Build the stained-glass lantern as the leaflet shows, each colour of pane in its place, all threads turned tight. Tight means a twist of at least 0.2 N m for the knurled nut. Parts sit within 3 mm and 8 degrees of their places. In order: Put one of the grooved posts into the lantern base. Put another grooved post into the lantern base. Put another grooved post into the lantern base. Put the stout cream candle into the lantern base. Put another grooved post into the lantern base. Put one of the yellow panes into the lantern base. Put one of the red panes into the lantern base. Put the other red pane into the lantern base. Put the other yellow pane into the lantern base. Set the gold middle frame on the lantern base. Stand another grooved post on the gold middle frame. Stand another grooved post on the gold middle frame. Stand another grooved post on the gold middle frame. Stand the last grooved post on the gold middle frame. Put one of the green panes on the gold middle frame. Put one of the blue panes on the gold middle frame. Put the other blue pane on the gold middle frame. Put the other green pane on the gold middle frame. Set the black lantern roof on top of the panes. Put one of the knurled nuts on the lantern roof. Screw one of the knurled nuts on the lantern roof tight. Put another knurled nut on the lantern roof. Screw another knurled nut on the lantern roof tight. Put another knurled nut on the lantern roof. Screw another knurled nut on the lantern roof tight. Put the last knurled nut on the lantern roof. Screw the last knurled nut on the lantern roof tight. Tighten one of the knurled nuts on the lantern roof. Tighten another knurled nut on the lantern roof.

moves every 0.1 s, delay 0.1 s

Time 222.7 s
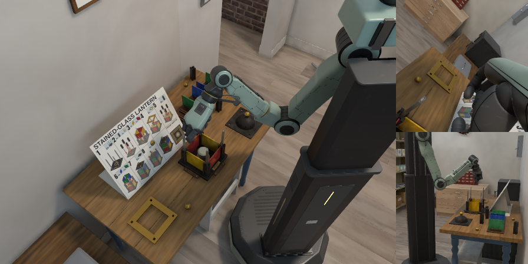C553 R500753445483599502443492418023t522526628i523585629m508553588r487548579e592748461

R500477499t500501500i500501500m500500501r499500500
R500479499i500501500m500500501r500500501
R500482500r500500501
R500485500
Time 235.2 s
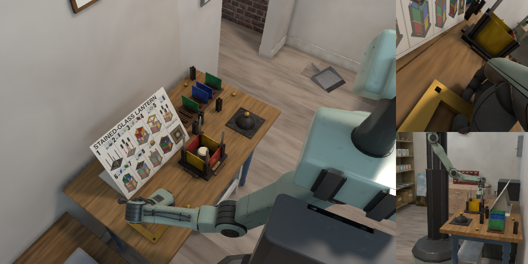C553 R465818396503600501558497582015t522532628i524578630m508553589r487548580e530739353

hold
Rt501504501
hold
Rt501503501
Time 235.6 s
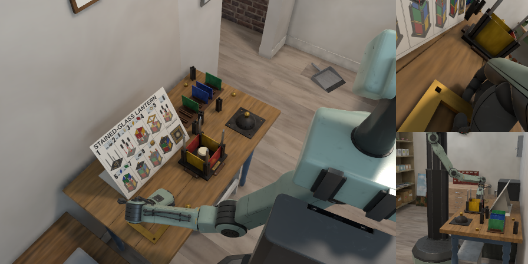C553 R464818396503600501558498582012t522534628i523579630m508553589r487548580e530739353

Rt501503500
Rt501501500
Rt501503499i501495499m500500499r500500499
Rt502509496i502490496m500500496r500500496
Rt502514494i503486494
Rm500500496r500500496
Rt501515495i502486495m500500496r500500497
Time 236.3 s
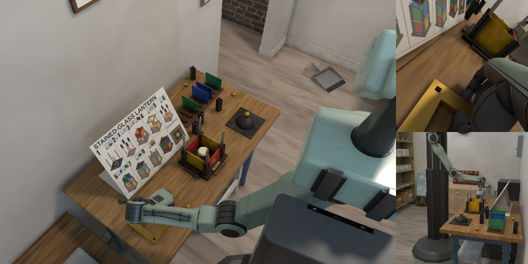C553 R465818396503600501558498582009t522537627i524577629m508553586r487548576e530739353

Rm500500496r500500497
Rt501514494m500500496r500501497
hold
Ri502486494m500500496r500501497
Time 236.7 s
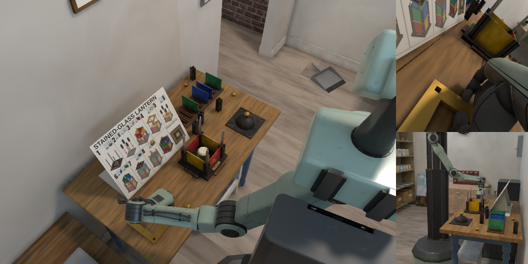C553 R465818396503600501558497582009t522537628i524577630m508553581r487549572e530739353

R501504500
R501500499502499498500m500501497r500501497
R501496498504499497500
R499489498507500495500
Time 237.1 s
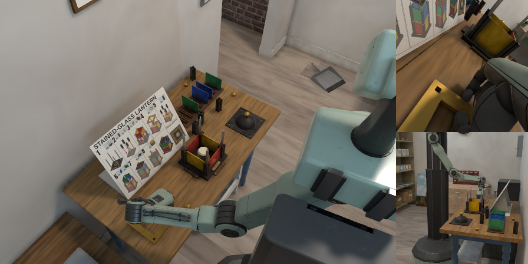C553 R465818396504600502557496582009t522537628i523577630m508553577r487550569e530739352

R499483497510500493500r500501499
R502483496510500493500
R508486496508500494500
R516491498505500496500
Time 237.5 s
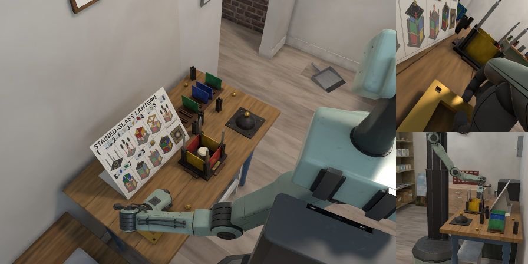C553 R465812395513598515556480580009t522537628i523577630m508554576r486551567e526737350

R524497499
R528500500
R528500501
R524500504
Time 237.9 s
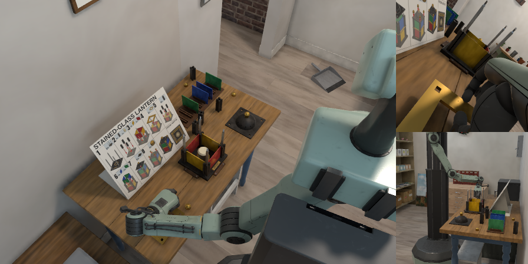C553 R475809395516597519555475579009t523537629i523576630m508554576r486551567e535742348

R521500509
R517500513
R513501514
R509503510498500501500
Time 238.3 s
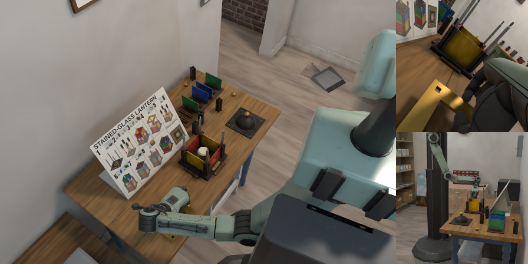C553 R484810399516597519555475580009t523537629i523576630m508554576r486551567e545747348

R505505507496500503500
R503506504496500503500
R502505502497501503500
R500502501498500502500
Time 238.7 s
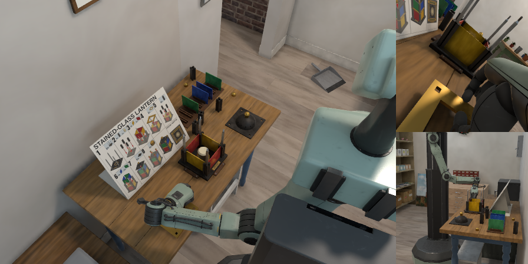C553 R487812402513598514556481581009t522537629i523576630m508554576r486551567e549748350

R500501500
hold
hold
Rt501511495i502490495
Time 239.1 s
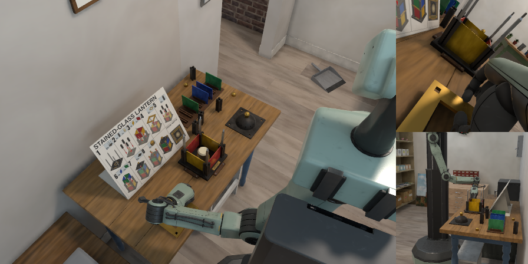C553 R487812402511599513557483581009t522537628i523577630m508554576r486551567e550748350

Rt500504499i500496499
Rt500499500i500501500
hold
Rt500499500i500501500
Rt500499500i500501500
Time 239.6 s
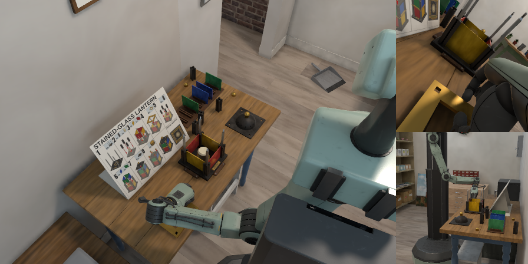C553 R487812402511599513556483581011t522536628i523578630m508554576r486551567e550748350

Rt500496502i500503500
Rt500493501i499507499m500499504r500499503
Rt500493500i499506500m500499508r500497507
Rt500496499m500498509r500497508
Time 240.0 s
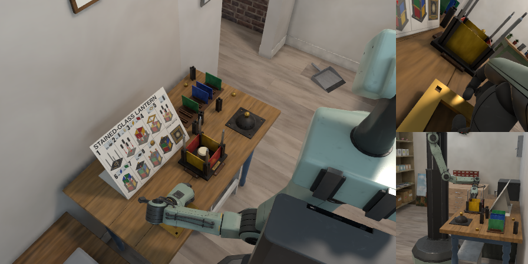C553 R487812402511599513556483581019t522530630i523583630m508553579r487550569e550748350

Rm500500507r500499507
Rm500500505r500500505
hold
Rm500500502r500500502
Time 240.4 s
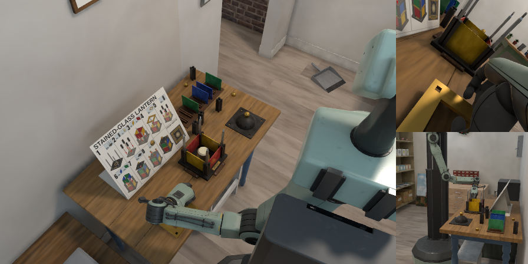C553 R487812402511599513556483581022t522528629i522585630m508552588r487548578e550748350

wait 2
R500497500
R500492500
R500485500
R500480500
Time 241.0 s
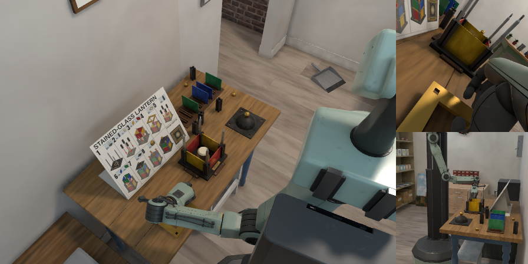C553 R487810402511599513556483581022t522528629i522585630m508552589r487548579e550748350

R501480500
R501482500
R500487500
R500492500
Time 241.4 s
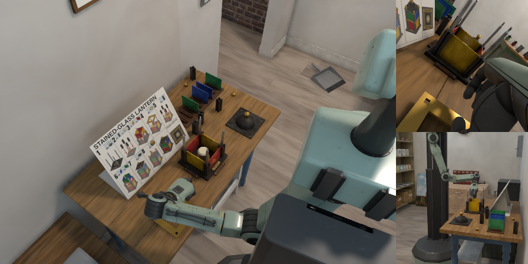C553 R487801402511599513556484581022t522528629i522585630m508552589r487548579e551749350

hold
R500499500
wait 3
Rt500495506i499509504m500502506r500500502
Rt500476516i499529507m498516528r499503518
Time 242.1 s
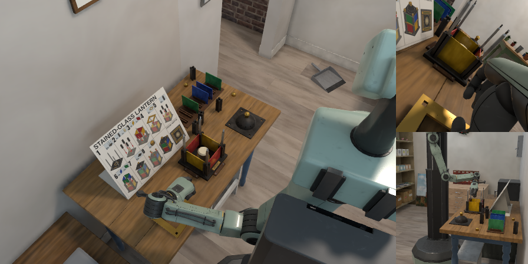C553 R487800402511599513556483581022t522528629i522585630m508552589r487548579e551749350

Rt499454513i502553501m497556545r497531548
Rt495441493i505551495m498585532r496582548
Rt495456484i506532491m500583505r498599520
Rt497477484i504518491r501570494
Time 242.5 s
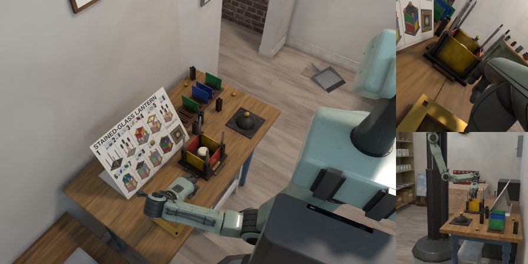C553 R487800402511599513556483581115t521480643i524638635m505606637r483583631e551749350

Rt501493493r502525491
Rt502497496m500505497r501510494
Rr500506496
hold
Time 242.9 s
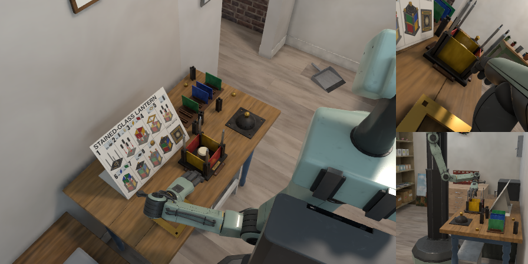C553 R487800402511599513556483581115t519457627i527655626m506655627r484652625e551749350

Rt500502501i500498502m500499502r500498502
R499500499499496500500t500505504i500495505m500495505r500495505
R498500498499491499500t500505504r500495505
R497500496499487499500t500505504i500495505m500495505r500495505
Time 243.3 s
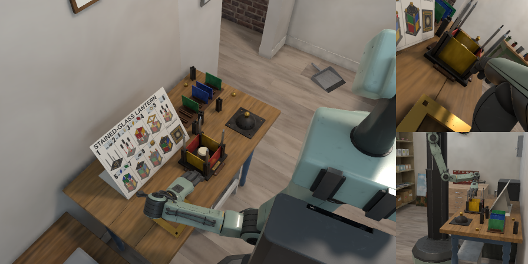C553 R487800402511599512554484582115t519458627i527653628m506654629r484654625e552749350

R497501495498484499500t500503504i500496504m500496504
R498501494497482499500t500502501i500498501m499500500
R497501495498482499500t500508505i500494503m500497501
R497501495498482499500t500501501i500499500m500499500
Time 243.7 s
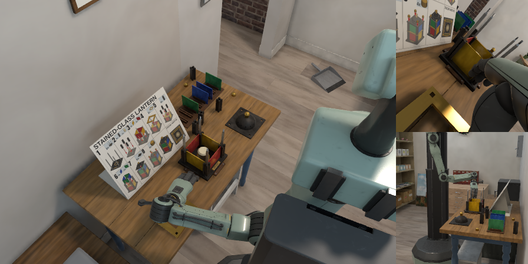C553 R485800400510599511533486593115t519463632i527648633m505648634r484649630e558751348

R497501494498482500500t500504502i500497502m500498501
R496501494498482500500t500507503i500496502m500497501
R496501495497482499500t500508505i500495503
R497501495497482499500t500505503
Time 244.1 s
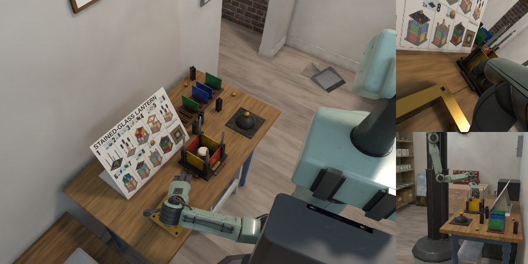C553 R484801397508599511505488599115t519469635i527644635m505646634r484649630e566752346

R497501495498482499500t500501501i500500501m500500501
R497501495499482499500t500490495i500506497m500503500
R496501494499482499500i500506497
R497501494499482498500
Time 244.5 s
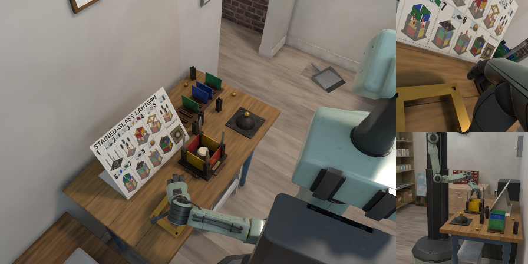C553 R482801395508599510477492597115t519472637i527643636m505646635r484649630e573753345

R496501495499483498500
R496501495499483498500
R496501495499482498500
R497501495499482498500
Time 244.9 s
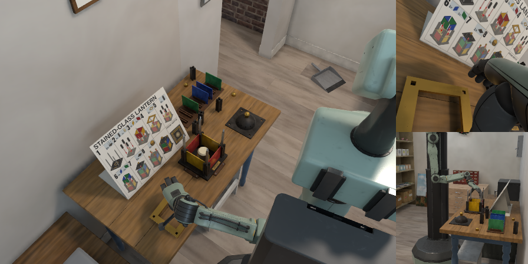C553 R480802392509599511451495587115t519464634i527647634m505647635r484649630e578753344

R497501494499482498500
R496501494499482498500
R496500495499483499500
R498500496499487499500
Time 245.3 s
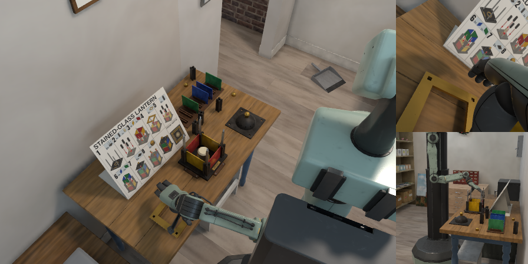C553 R479802390510599512428498569115t519464634i527647634m505647635r484649630e581753343

R499501497499491499500
hold
hold
R500500500
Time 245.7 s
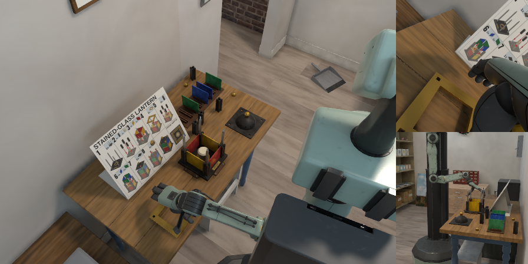C553 R478802389509599513419500558115t519464634i527647634m505647635r484649630e582753343

hold
R500501500
R500506500
R500512499
R500518499
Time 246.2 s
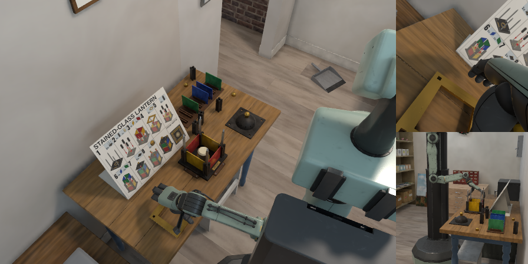C553 R478804389509599513419500558115t519464634i527647634m505647635r484649630e582753343

R500522500
R500519500
R500512500
R501506500
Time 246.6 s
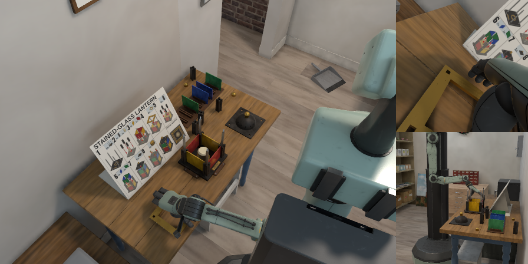C553 R478813389509599513419500558115t519464634i527647634m505647635r484649630e582753343

hold
hold
Rt500501501i500498501m500498501r500498502
Rt500505503i500495504m500495504r500494505
Rt500509506i500492507m500492507r500491507
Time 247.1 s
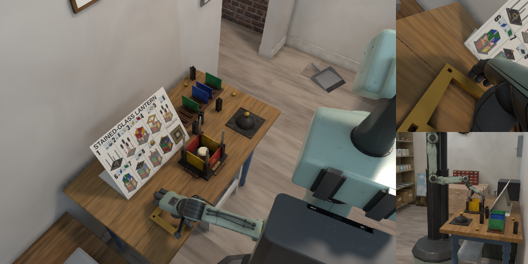C553 R478813389509599513419500558115t519464634i527646634m505647635r484648631e582753343

Rt500511507i500490508m500490508r500490507
Rt500505505i500489508m500489508r500490507
Rt500493496i500496503m500489507r499489507
Rt500499499i500496501m500499499r500499500
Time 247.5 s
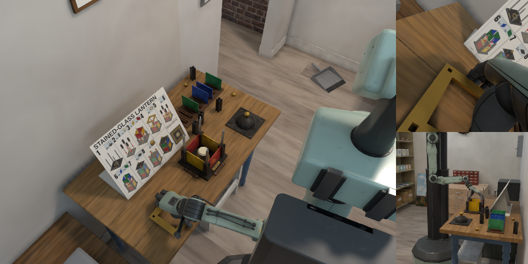C553 R478813389509599513419500558115t519471639i527638642m505637644r484637639e582753343

Rt500509503i500494501m500501497r500498500
Rt500518508i500491502r500501500
Ri500493502m500497500r500498501
Rt499516505i500487505m500491503r500495501
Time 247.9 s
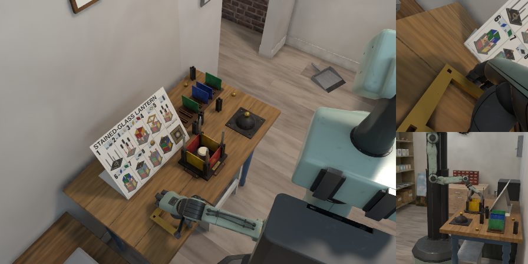C553 R478813389509599513419500558115t520471639i527635643m505636643r484635641e582753343

Ri500486506r500494502
Ri500485506r500495501
R500500500t497514505
R500495500
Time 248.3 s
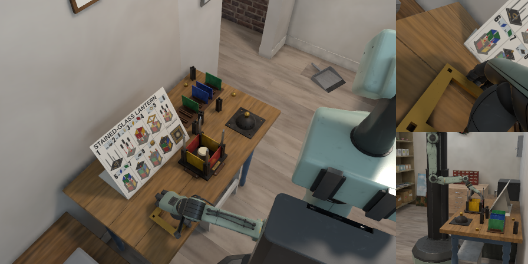C553 R478813389509599513419500558115t521474640i527637643m505636644r484635641e582753343

R500488502t496513504r501496501
R501476505
R503465508499500501500
R505456510498500501500
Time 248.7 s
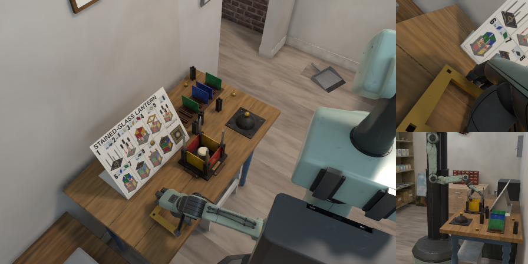C553 R478808390509599513419500558115t521473640i528636643m505635644r484635640e582753343

R506451512498500501500
R506450515
R508452519499500500500
R510454523498500501500t496513504m501492502
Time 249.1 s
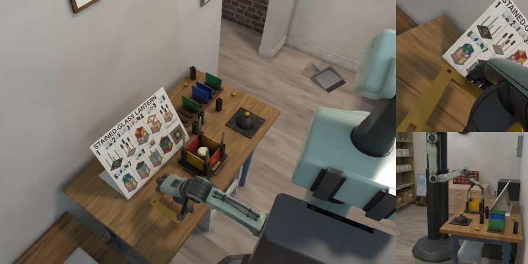C553 R481788395507599510419499558115t520473640i528636643m505635644r484635640e581753344

R512456528498500501500
R514460532498500500500
R515464536498500500500
R517469540498500501500
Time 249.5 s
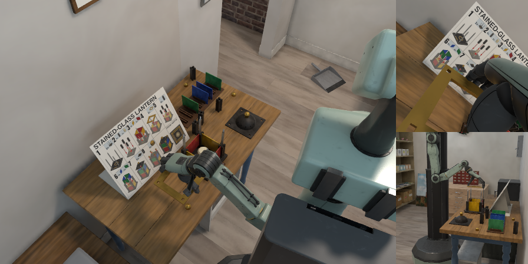C553 R486769407505600507418500558115t520473640i528636643m506635645r484635640e574753348

R518474543
R519477544499500501500
R520479544499500501500
R521483545499500501500t496512504i499484506
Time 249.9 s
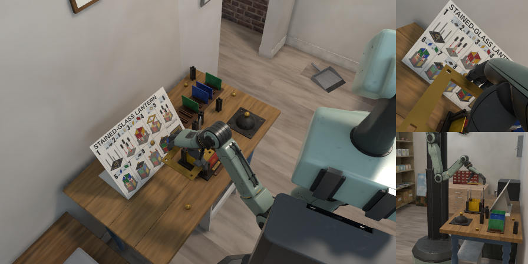C553 R493757425503600504418500557115t520473640i528636643m506635645r484635640e566751359

R521488546498501501500
R520499545
R518509542499500500500
R514516532499500501500
